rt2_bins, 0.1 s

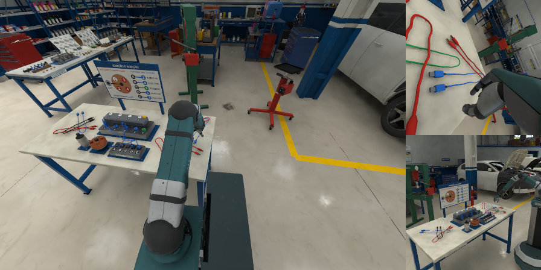R 23 -666 885, -28 -9 -96, 31 -95 0, 15, tips 15 26 124, 15 68 125, 6 44 74. Base. Head -85 45. Camera -53 92 1628, 6 -71 -71, -100 -9 0

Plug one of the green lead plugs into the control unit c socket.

0 128 128 128 128 128 128 215 128 128 128 128 128 128 128 128 128 123 128 131 128 128
